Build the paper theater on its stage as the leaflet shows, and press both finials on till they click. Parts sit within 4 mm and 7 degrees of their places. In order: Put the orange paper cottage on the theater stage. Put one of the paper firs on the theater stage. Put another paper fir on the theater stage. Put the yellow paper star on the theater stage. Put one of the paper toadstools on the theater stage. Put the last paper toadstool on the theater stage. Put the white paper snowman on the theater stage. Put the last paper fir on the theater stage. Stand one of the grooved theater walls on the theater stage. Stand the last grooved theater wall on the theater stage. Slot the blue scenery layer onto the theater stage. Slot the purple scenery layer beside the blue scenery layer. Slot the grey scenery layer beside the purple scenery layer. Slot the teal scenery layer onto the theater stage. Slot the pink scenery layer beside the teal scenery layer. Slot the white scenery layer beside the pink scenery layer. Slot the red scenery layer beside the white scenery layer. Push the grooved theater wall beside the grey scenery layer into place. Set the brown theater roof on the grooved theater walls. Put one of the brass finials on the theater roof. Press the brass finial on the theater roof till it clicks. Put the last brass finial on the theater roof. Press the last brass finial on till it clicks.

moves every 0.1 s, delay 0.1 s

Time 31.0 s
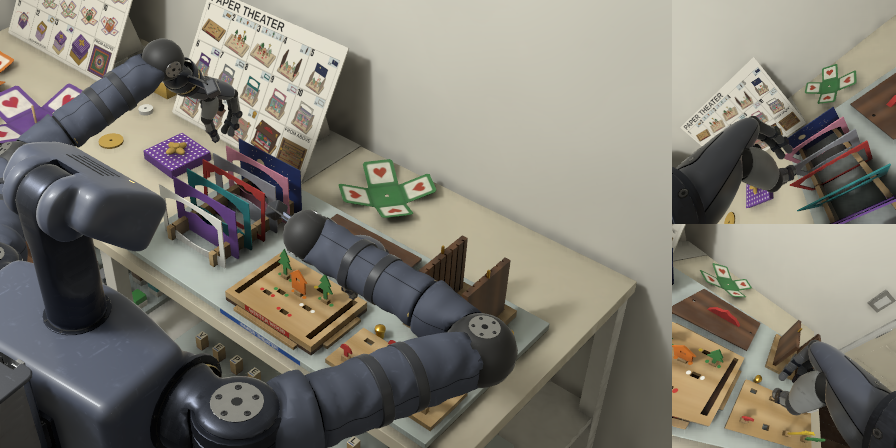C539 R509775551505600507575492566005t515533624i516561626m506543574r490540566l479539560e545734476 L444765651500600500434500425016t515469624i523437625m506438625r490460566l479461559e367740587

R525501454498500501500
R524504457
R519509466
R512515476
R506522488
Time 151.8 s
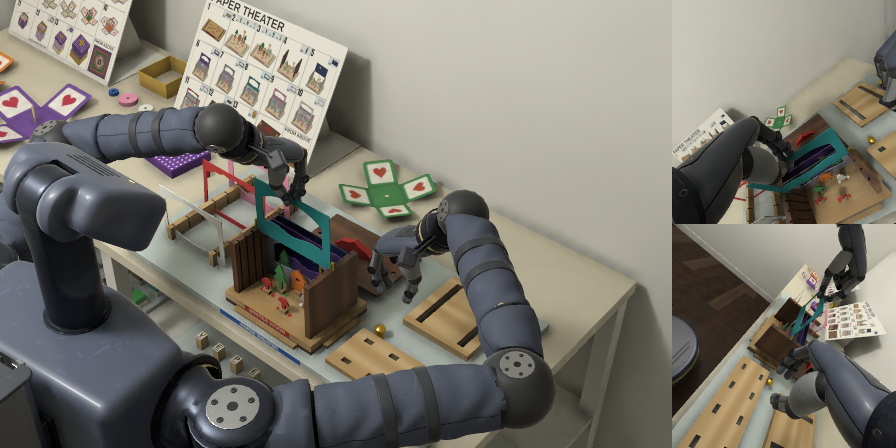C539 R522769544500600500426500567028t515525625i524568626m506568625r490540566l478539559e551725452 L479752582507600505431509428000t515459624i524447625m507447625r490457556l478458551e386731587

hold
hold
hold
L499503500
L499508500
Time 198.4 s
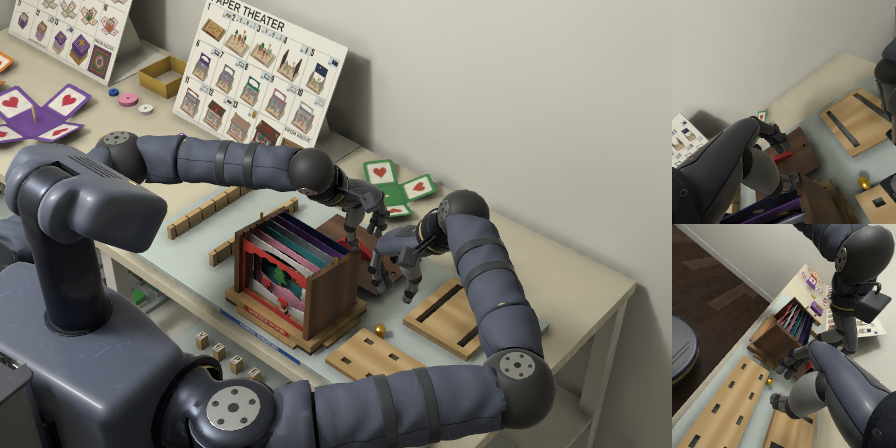C539 R522769544500600500426500567028t515525625i524568626m506568625r490540566l478539559e551725452 L511775585505600502435504424036t514480625i524430626m507430625r490460566l478461560e412731580

L497505497t501495499i499504499m500503499r500500498l501499498
L498504498t501495499r500500497l501500497
L500502500i500502499r500500497l501500497
L501501502t501496500i500502500m500502500r500500497l500500498
L501499502t500495500m500503500l500499498
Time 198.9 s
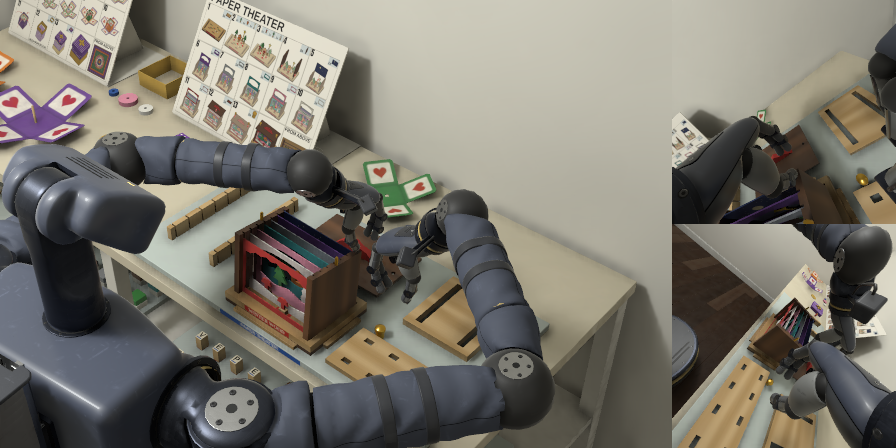C539 R521769544501600500426500567028t515525625i524568626m506568625r490540566l478539559e551725452 L510775584504600502435504424026t515475623i523434625m507433624r490460563l479461557e412732580

L500496501t500494500i500502500r500499498l500499498
L500493500t499504501i500496501m500497501r500499504l500501504
L500491500r500499504
L500490500m500496501
L500488500r500500501
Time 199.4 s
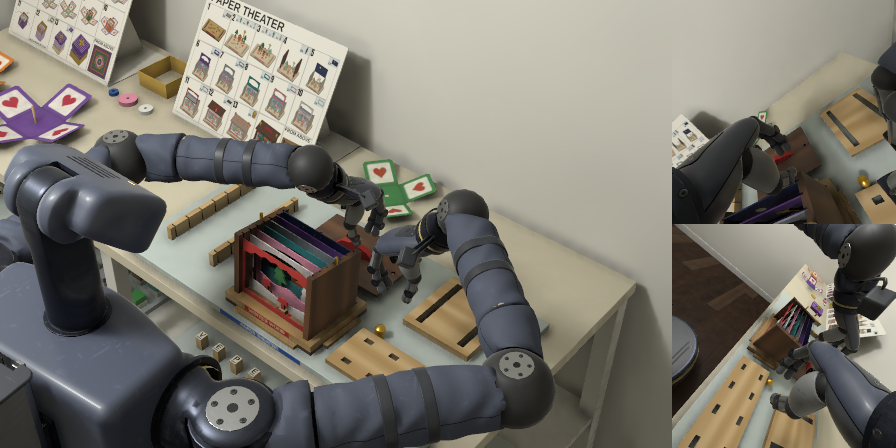C539 R522769544500600500426500567028t515525625i524568626m506568625r490540566l478539559e551725452 L510773584504600502435504424027t515474624i523432626m507432625r490459565l479461559e412730580

L500487500r500501501
L500487500
L500489500
L500494500
hold
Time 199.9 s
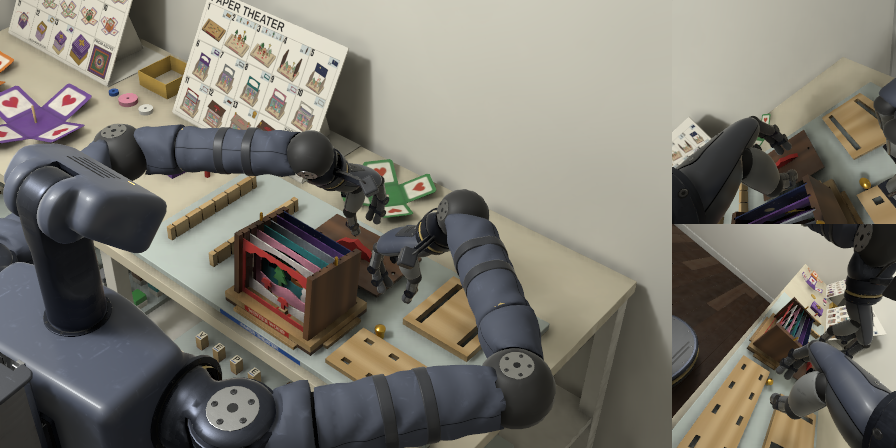C539 R522769544500600500426500567028t515525625i524568626m506568625r490540566l478539559e551725452 L511766584504600502435504424030t514476624i523431626m507431625r490460566l479461560e413727580

hold
hold
hold
hold
hold
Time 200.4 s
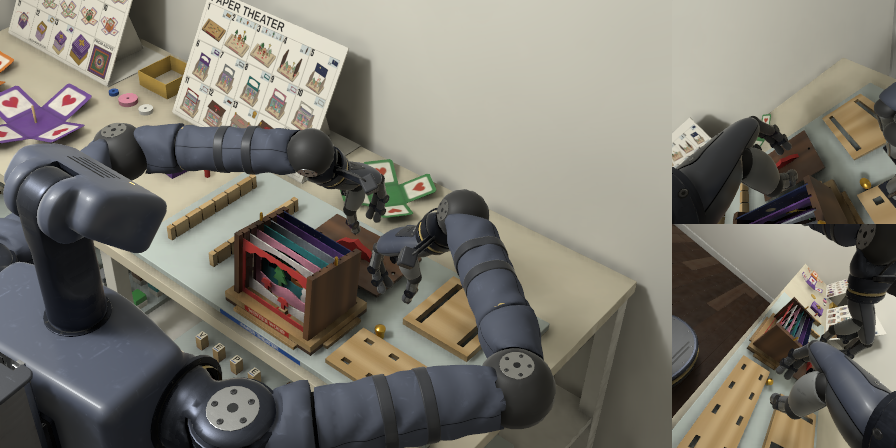C539 R522769544500600500426500567028t515525625i524568626m506568625r490540566l478539559e551725452 L511766584504600502435504424030t514476624i523431626m507431625r490460566l479461560e413727580

hold
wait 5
R494503498t500494500i500507500m500507500
R488507496t500486500i500515500m500515500
R481512494t500478500i500522500m500522500
R476515492t500474500i500525500m500525500
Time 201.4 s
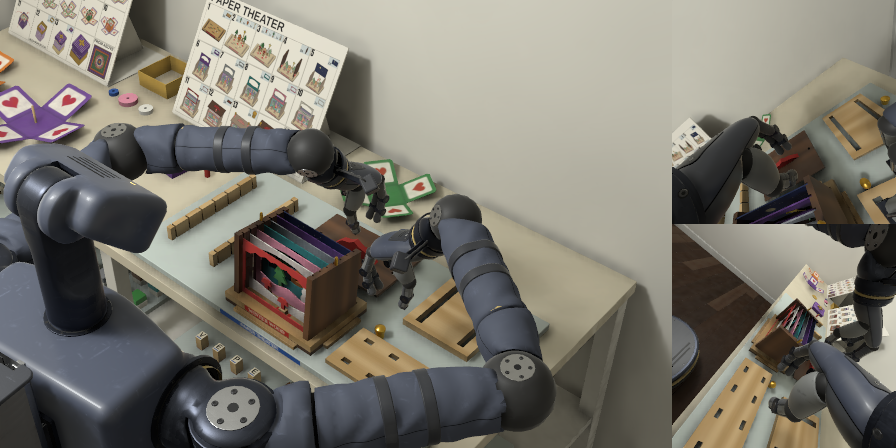C539 R518771543501600500426500567048t515516625i524579626m506579626r490540566l478539559e552726452 L511766584504600502435504424030t514476624i523431626m507431625r490460566l479461560e413727580

R474516491t500478499i499519500m500522500
R474516492t500487498
R474516492i500505499
R474516492e500502501
R474517493e500500502
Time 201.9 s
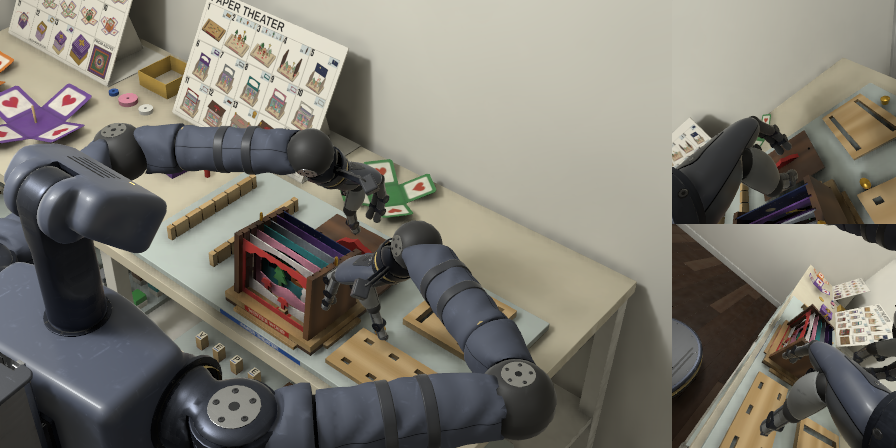C539 R503781538501600500426500567096t515490624i524604625m506604626r490540566l478539559e552728451 L511766584504600502435504424030t514476624i523431626m507431625r490460566l479461560e413727580

R476517494500499501500
R482516496
R488515499
R492515501
R494513503
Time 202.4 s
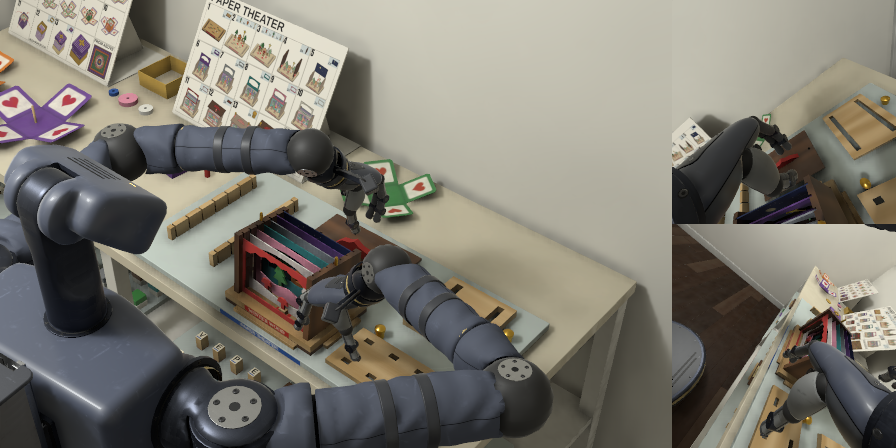C539 R494789537500600500425500566096t515490624i524604625m506604626r490540566l478539559e551731454 L511766584504600502435504424030t514476624i523431626m507431625r490460566l479461560e413728580

R497514504
R498514504
R499514504
R499514505
R499513505
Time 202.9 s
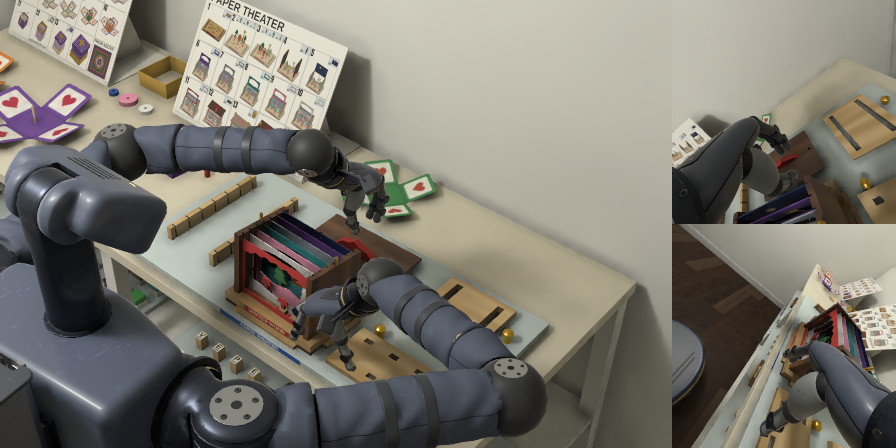C539 R493797539500600500425500566096t515490624i524604625m506604626r490540566l478539559e551735457 L511766584504600502435504424030t514476624i523431626m507431625r490460566l479461560e413728580

R499513505
R499512504
R499509503
R500505501
hold
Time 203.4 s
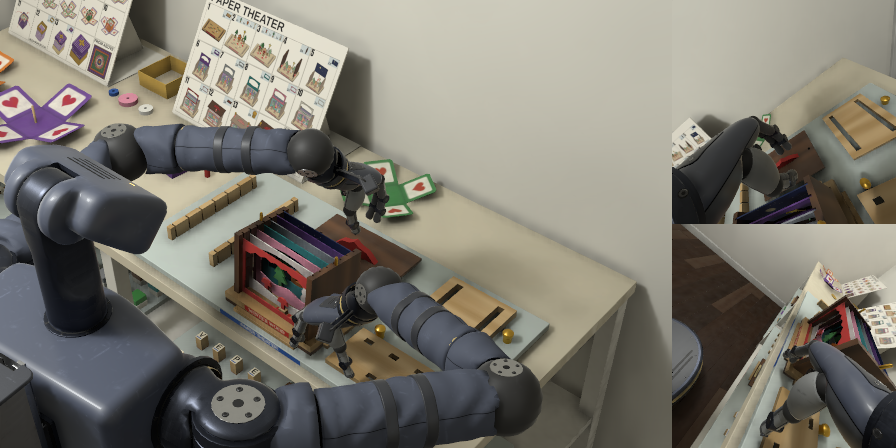C539 R492802541500600500425500566096t515490624i524604625m506604626r490540566l478539559e550737460 L511766584504600502435504424030t514476624i523431626m507431625r490460566l479461560e413728580

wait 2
R500500501
R501500502
R502500502
R502500502
R502501502e499498503
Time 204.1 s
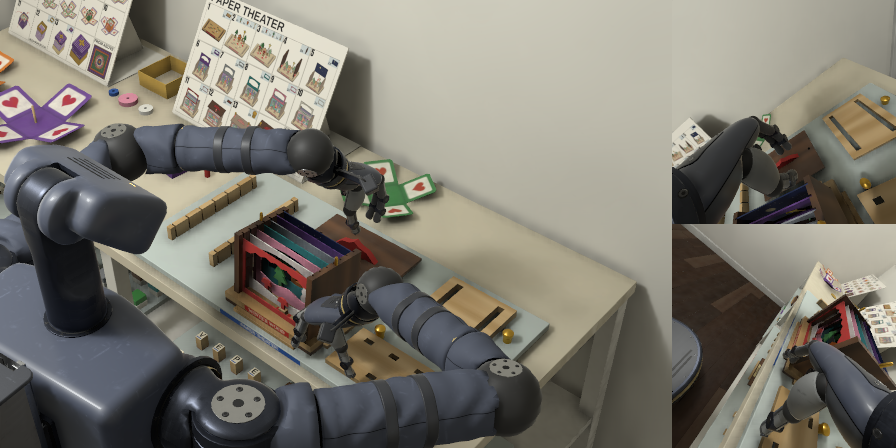C539 R493803542500600500425500566096t515490624i524604625m506604626r490540566l478539559e550738460 L511766584504600502435504424030t514476624i523431626m507431625r490460566l479461560e413728580

R502501502
R501500502
R501501502
R502501502
Rm500500499
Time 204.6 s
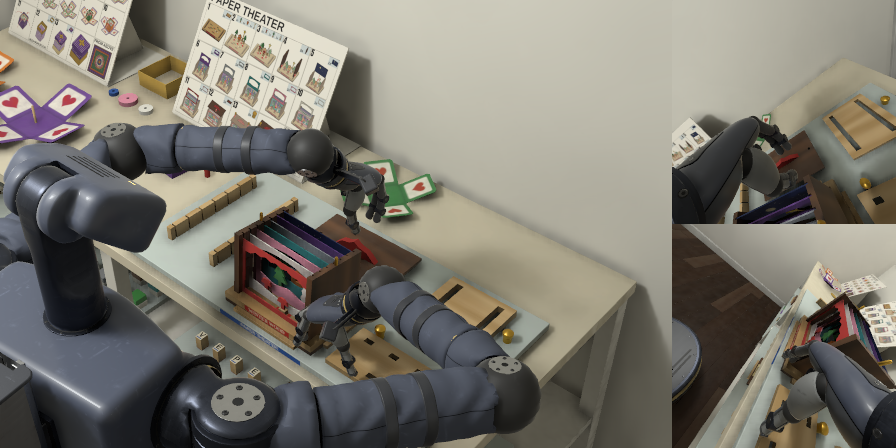C539 R494803543500600500425500566096t515490624i524604625m507604626r490540566l478539559e550737461 L511766584504600502435504424030t514476624i523431626m507431625r490460566l479461560e413727580

R501500501
R501500501
R501500502
hold
R501500501m499500501 L500500500
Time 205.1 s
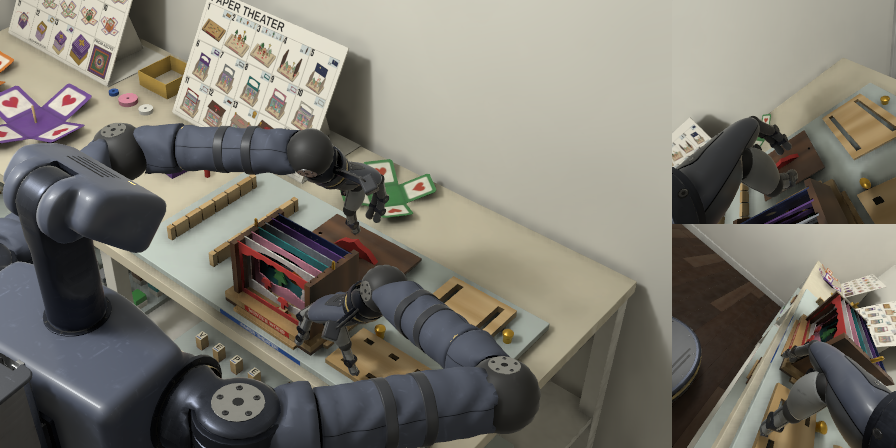C539 R494803544500600500425500566096t515490624i524604625m507604625r490540566l478539559e550738461 L510766584504600502435504424030t514476624i523431626m507431625r490460566l479461560e413727580

R502500501
hold
R501500501m498500500
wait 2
Rm498499500
R499500499t500506501i500496501m499496500
R497498496t500514501i500488501m500488500
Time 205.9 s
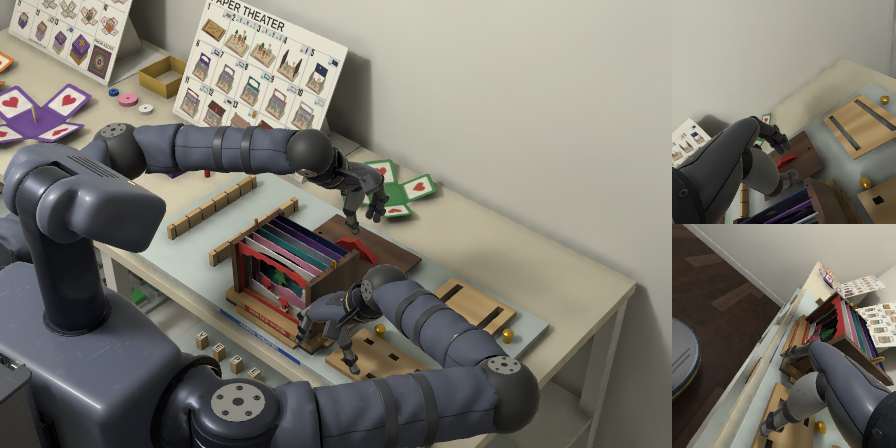C539 R495803544500600500425500566096t515490624i524604625m506604625r490540566l478539559e550738461 L510766584504600502435504424030t514476624i523431626m507431625r490460566l479461560e413727580

R497493493i500489500m500488500
R501484490t500510500i500491499m500488500
R508476488t500510500i500491500m500488500
R514471488t500511500i500489500m500488500
R518468490t500510500i500488500m500488500e504485482
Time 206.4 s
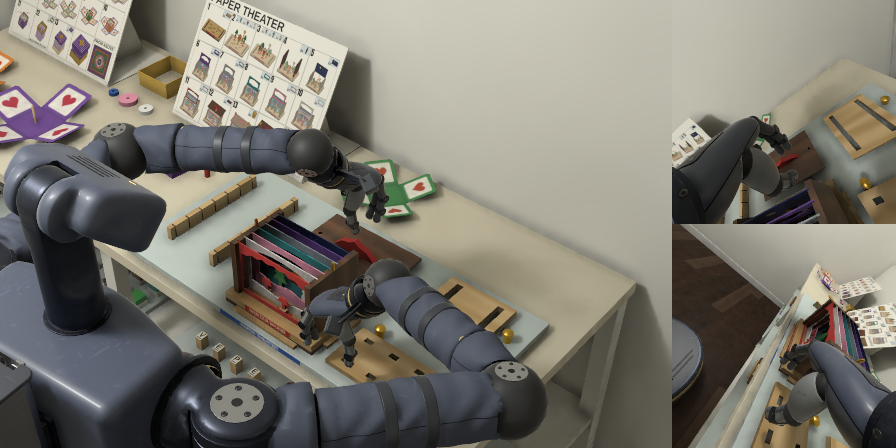C539 R496795539500600500425500567063t515508625i524587626m506585625r490540566l478539559e551735456 L510766584504600502435504424030t514476624i523431626m507431625r490460566l479461560e413727580

R524467498t500509500i500489500m500488500
R530468506t500509500i500488500m500489500
R534469511t500509500i500494500m500495500
R534470513t500503500i500495500m500496500
R530474512t500501500m500499500
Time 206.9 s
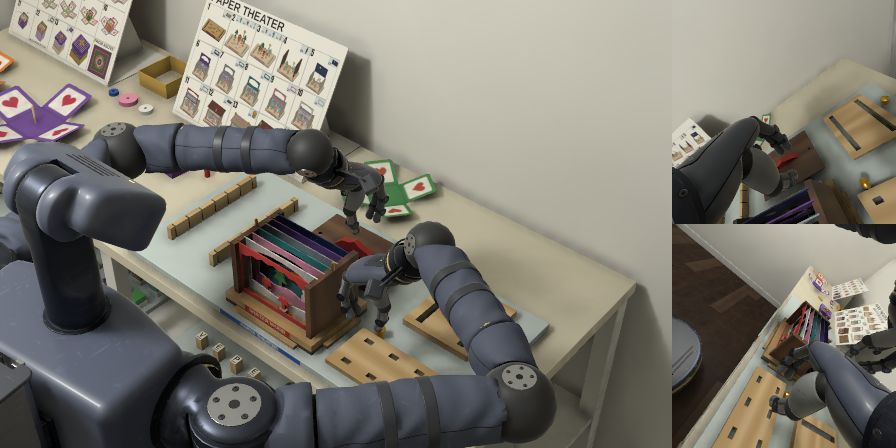C539 R513776541500600500425499566032t515523625i524570626m506570625r490540566l478539559e552728450 L511766584504600502435504424030t514476624i523431626m507431625r490460566l479461560e413727580

R525479510t500504499i500496499m500496499r500500499
R517486507t500503500i500499500m500499500r500501500
R510492504t500502500r500501500
R504496502i500501500r500500501
R501498500
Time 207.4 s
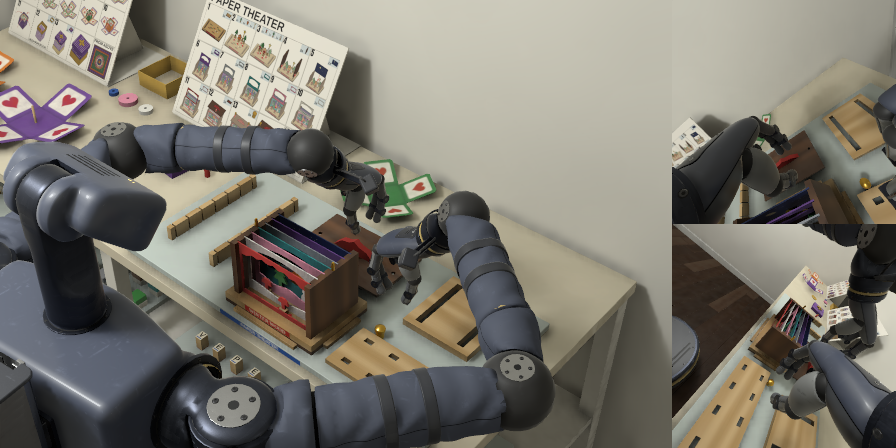C539 R522769545500600500425500566028t515525625i524568626m506568625r490541566l478539559e552726453 L511766584504600502435504424030t514476624i523431626m507431625r490460566l479461560e413727580

hold
hold
L500491500
L500484501
L499483506
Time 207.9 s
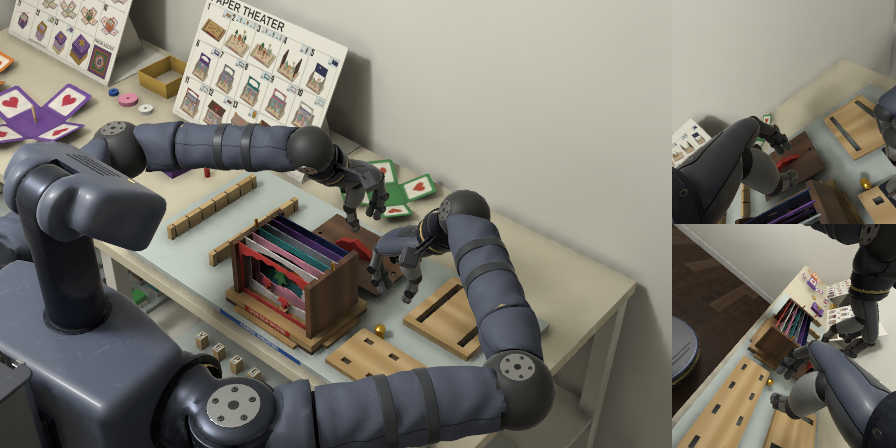C539 R522769544500600500425500566028t515525625i524568625m506568625r490540567l478539559e552726453 L511763585504600502435504425030t514476624i523431626m507431625r490460566l479461560e413726580

L498490514
L497507525500500501500
L496524534
L496536537e493516504
Re499495501 L496541536
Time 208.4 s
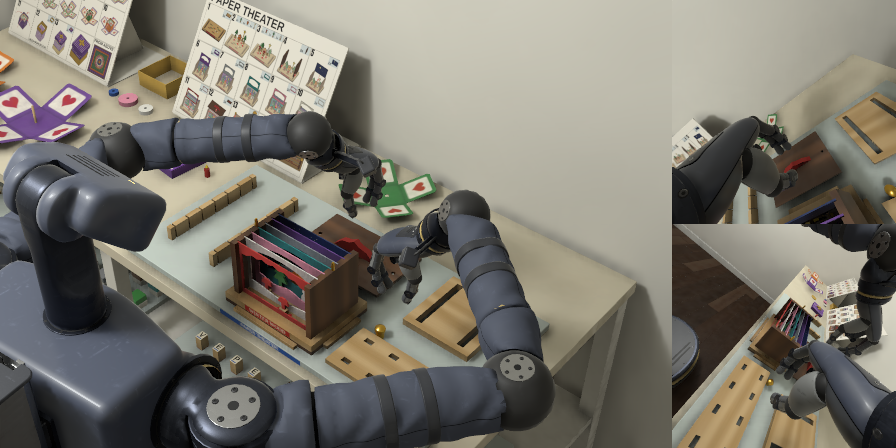C539 R522769544500600500425500566028t515525625i524568625m506568625r490540567l478539559e552726453 L509767597503600502434503425030t514476624i523431626m507431625r490460566l479461560e411727581

L496543533501500501500
L496543531
L497541524e501517499
L498538517
L499527509
